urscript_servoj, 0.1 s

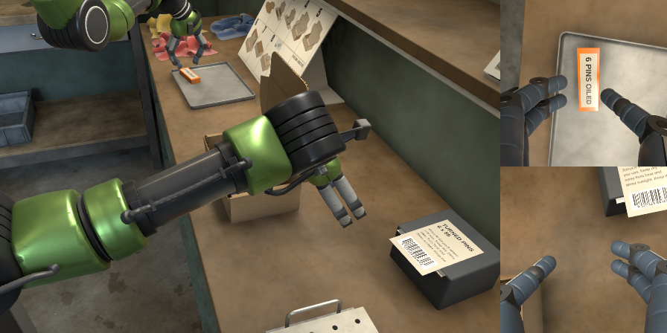R joints -7 -7 110 42 -72 84, 523 -98 123, 50 6 -86, 0 -100 -7, 60, tips 0 -39 145, 12 37 146, -12 38 146. L joints 56 16 79 25 -65 124, 409 661 63, -5 13 -99, 99 14 -4, 36, tips 0 27 145, 12 -26 146, -12 -26 146. Torso joints 757. Base. Camera 247 -534 554, 23 77 -60, 96 -29 0
servoj([-0.1140, -0.1281, 1.9219, 0.7413, -1.2493, 1.4721]) # right
rq_move(134) # right
set_thumb([0.000, -0.039, 0.145]) # right
set_index([0.012, 0.037, 0.146]) # right
set_middle([-0.012, 0.038, 0.146]) # right
servoj([0.9777, 0.2746, 1.3756, 0.4431, -1.1287, 2.1636]) # left
rq_move(182) # left
set_thumb([0.000, 0.027, 0.145]) # left
set_index([0.012, -0.026, 0.146]) # left
set_middle([-0.012, -0.026, 0.146]) # left
set_torso([0.757])
set_base([0.000, 0.000, 0.0000])

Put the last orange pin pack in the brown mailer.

rq_move(133) # right
set_index([0.012, 0.038, 0.146]) # right
servoj([0.9649, 0.2811, 1.3375, 0.4151, -1.0740, 2.2158]) # left
rq_move(183) # left
set_middle([-0.012, -0.025, 0.146]) # left
set_base([0.000, 0.000, -0.0002])
